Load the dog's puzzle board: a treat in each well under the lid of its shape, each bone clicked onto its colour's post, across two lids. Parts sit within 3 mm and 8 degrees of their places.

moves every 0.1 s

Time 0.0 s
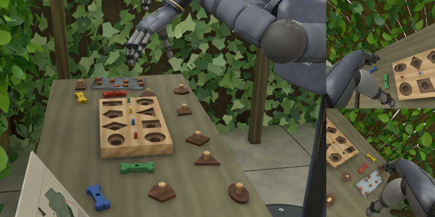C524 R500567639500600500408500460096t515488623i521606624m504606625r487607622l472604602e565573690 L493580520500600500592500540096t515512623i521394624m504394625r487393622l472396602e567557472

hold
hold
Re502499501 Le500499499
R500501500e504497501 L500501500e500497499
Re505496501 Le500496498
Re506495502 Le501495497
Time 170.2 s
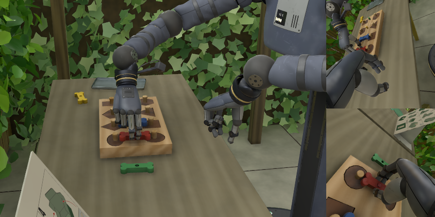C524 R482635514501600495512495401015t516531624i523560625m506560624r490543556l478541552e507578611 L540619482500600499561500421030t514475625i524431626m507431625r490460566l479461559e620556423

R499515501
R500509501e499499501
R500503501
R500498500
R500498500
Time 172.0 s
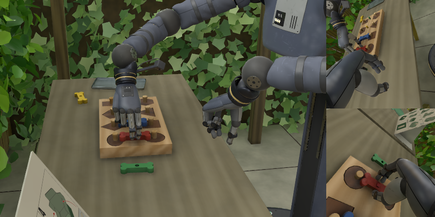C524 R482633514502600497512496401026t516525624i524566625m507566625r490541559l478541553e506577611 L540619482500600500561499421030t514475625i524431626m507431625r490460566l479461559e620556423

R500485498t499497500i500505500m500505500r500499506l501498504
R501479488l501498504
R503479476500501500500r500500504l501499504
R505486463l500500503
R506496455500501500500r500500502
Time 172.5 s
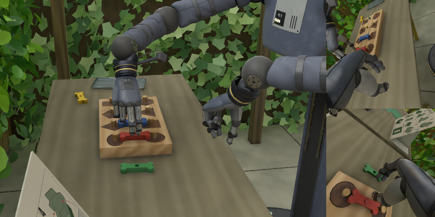C524 R483625502502600496511496401034t515523624i524571625m507571625r490540565l479539559e504573603 L540619482500600499561499421030t514475625i524431626m507431625r490460566l479461559e620556423

R506504455500502500500m499500500e505498457
R505509462r500500501e507499462
R504513472500502501500
R502516482499502501500
R501515491
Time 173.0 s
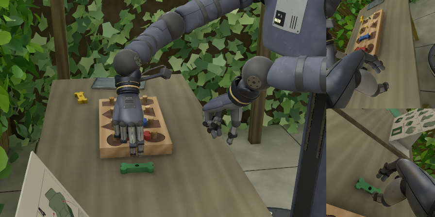C524 R485631486502600496508496400034t515523624i524571625m506571625r490540566l478539559e508574585 L540619482500600500561499421030t514475625i524431626m507431625r490460566l479461559e620556423

R501511497
R500505499
R500502500
hold
hold
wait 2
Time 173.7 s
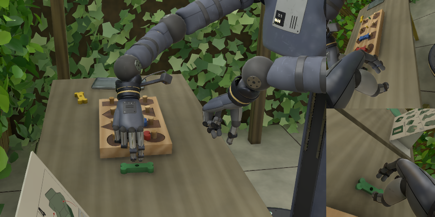C524 R485633485501600496508496400034t515523624i524571625m506571625r490540566l478539559e509575583 L540619482500600500561499421030t514475625i524431626m507431625r490460566l479461559e620556423

R500508500
R500517500t500503500i500497500m500497500
R500520500t500505500i500498500m500498500
R500517500t500503500i500497500m500498500
R500512500t500504500i500495500m500496500
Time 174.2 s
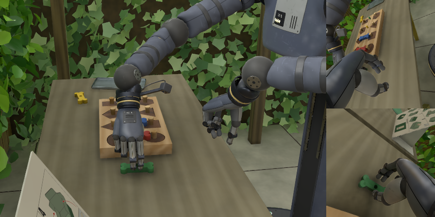C524 R485641485502600496508496400028t515526624i524569625m506569625r490540566l478539559e511579581 L540619482500600500561499421030t514475625i524431626m507431625r490460566l479461559e620556423

R500507501t500504500m500496500
R500503500i500495500m500496500
R500501500t500504500i500495500m500496500
Rt500504500i500495500m500496500
Rt500499500i499500500m500495500
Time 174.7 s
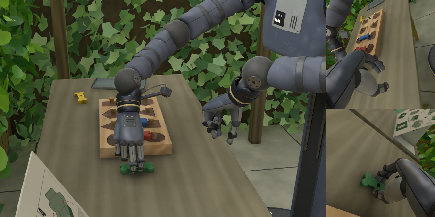C524 R485643485502600496508496400019t515529625i524563626m506564625r490540566l478539559e512580581 L540619482500600500561499421030t514475625i524431626m507431625r490460566l479461559e620556423

Rt500504499i499498499m500499499
Rt501511497i499495498m500497498r500500498l501500498
Rt502518494i499492497m500495497r500500497
R500501501t502518494i499492497m500493497l501500497
Ri499491497r500500497
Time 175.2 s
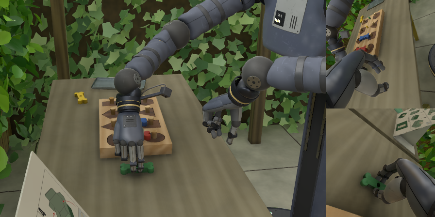C524 R485643485501600496508496400017t515531624i523562625m506563625r490540564l479539557e512580581 L540619482500600500561499421030t514475625i524431626m507431625r490460566l479461559e620556423

Rr500500497l501500498
Rr500500497l500500498
Rr500500497l500500498
hold
Rr500501497l500501498
R500495500
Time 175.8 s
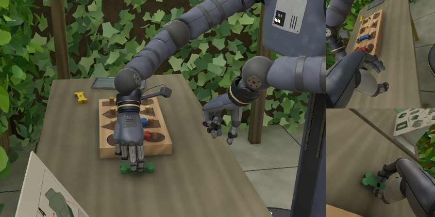C524 R485643485501600496508496400016t515532624i524562625m506563625r490540559l479540554e512580581 L540619482500600500561499421030t514475625i524431626m507431625r490460566l479461559e620556423

R500487501
R499476506t502516495r499501499l500501498
R498467516e484484523
R496466528500499500500
R494472541r500501499l500501499
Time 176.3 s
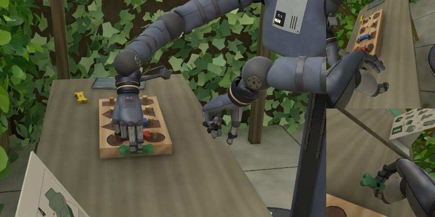C524 R484630492501600496508496400016t515531624i524562625m506563625r490541557l478541551e506574591 L540619482500600500561500421030t514475625i524431626m507431625r490460566l479461559e620557423

R493480550
R492487553500499499500
R493494555e499496551
R493498555e502495549
R492499555500499500500e505496547
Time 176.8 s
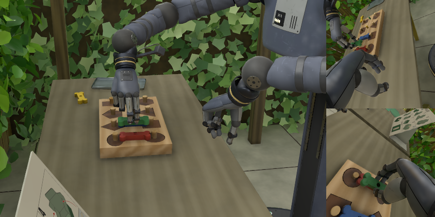C524 R480623520501600496509496401016t515531624i524562625m506563625r490542556l478542550e504572619 L540619482500600500561500421030t514475625i524431626m507431625r490460566l479461559e620556423

R492500555500498500500e508496545
R492500555
R492500555501499499500
R492500555
R492501554500499500500
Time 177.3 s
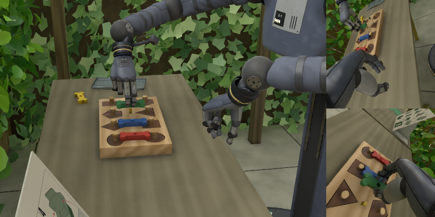C524 R476623550502600496511496401016t515531624i524562625m506563625r490542556l478542550e511569643 L540619482500600500561500421030t514475625i524431626m507431625r490460566l479461559e620557423

R492501552500499500500
R493502549
R494503543501499499500e513491523
R495504534500498500500e510492517
R497505525
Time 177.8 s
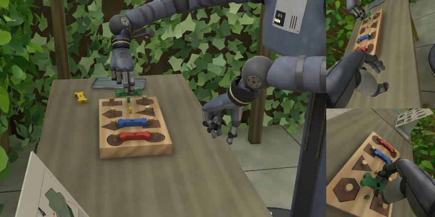C524 R473625575501600496514496401016t515531624i524562625m506563625r490542556l478542550e519565657 L540619482500600500561499421030t514475625i524431626m507431625r490460566l479461559e620556423

R498506516
R499504509501500499500
hold
hold
hold
hold
